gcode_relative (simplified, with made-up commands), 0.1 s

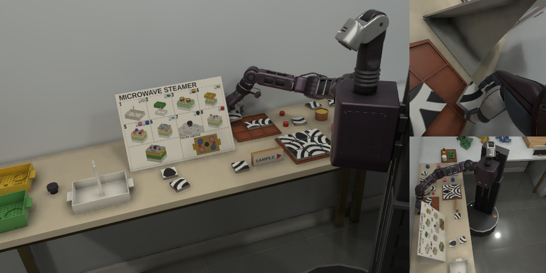R 552 -409 50, 4 -25 -97, 83 55 -11, 33, tips 13 9 105, 13 72 105, 5 37 53, -8 35 47, -18 35 43. Base. Camera 99 1070 853, 33 -80 -50, -94 -33 -8

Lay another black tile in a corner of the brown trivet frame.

G91 G1 X0.0 Y-0.2 Z-2.6 A0.0 B0.0 C0.2 S17.3
